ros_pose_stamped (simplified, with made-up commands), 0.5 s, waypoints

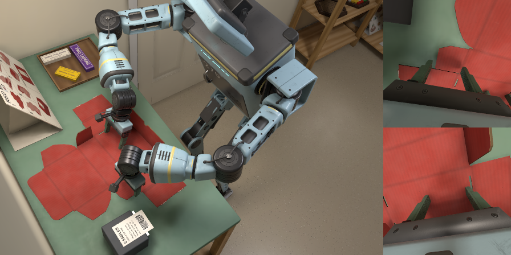R 533 -113 837, 27 1 -96, 4 -100 0, 86. L 604 104 854, -1 -6 -100, 8 -99 6, 70. Base. Camera 934 648 2128, -43 -39 -81, -77 62 11
right_pose: {position: {x: 0.5334, y: -0.1131, z: 0.8369}, orientation: {x: -0.991, y: -0.021, z: -0.135, w: 0.002}}
right_gripper: {position: 0.0860}
left_pose: {position: {x: 0.6037, y: 0.1036, z: 0.8541}, orientation: {x: 0.999, y: 0.040, z: -0.006, w: 0.030}}
left_gripper: {position: 0.0696}
base: {forward: 0.0000, left: 0.0000, turn_left: 0.000}

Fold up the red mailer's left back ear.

right_pose: {position: {x: 0.5345, y: -0.1141, z: 0.8250}, orientation: {x: -0.991, y: -0.022, z: -0.131, w: -0.003}}
right_gripper: {position: 0.0865}
left_pose: {position: {x: 0.6074, y: 0.1012, z: 0.8321}, orientation: {x: 0.999, y: 0.026, z: -0.002, w: 0.030}}
